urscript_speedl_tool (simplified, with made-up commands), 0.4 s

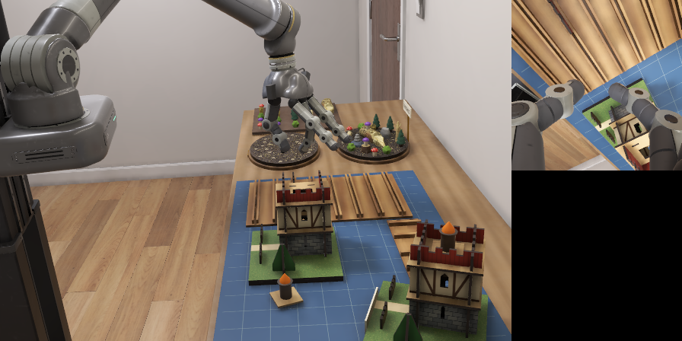R 52 448 1268, 7 99 -7, 80 -10 -59, 27, tips 0 -27 176, 30 122 159, 0 24 178, -30 124 157. Base. Camera 624, -3 37 93, 100 8 0

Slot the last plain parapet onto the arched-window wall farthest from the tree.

speedl(in_tool([0.126, -0.098, 0.067, 0.01, 0.09, -0.66]), a=5)
rq_move(208)
set_thumb([0.000, 0.000, 0.000])
set_index([0.000, 0.000, 0.000])
set_middle([0.000, 0.000, 0.000])
set_ring([0.000, 0.000, 0.000])
set_base([0.000, 0.000, 0.000])
